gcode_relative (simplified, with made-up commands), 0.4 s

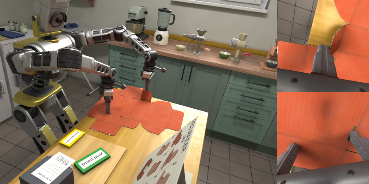R 388 -12 15, 0 0 -100, 45 -89 0, 100. L 557 198 70, 1 0 -100, -2 -100 0, 0. Base. Camera 773 -940 648, -20 86 -47, 96 28 10

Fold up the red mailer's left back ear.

T1 G91 G1 X0.0 Y0.0 Z0.0 A0.0 B0.0 C0.0 S100.0
T2 G91 G1 X-0.2 Y-47.1 Z-11.9 A-12.7 B0.1 C-0.3 S0.1
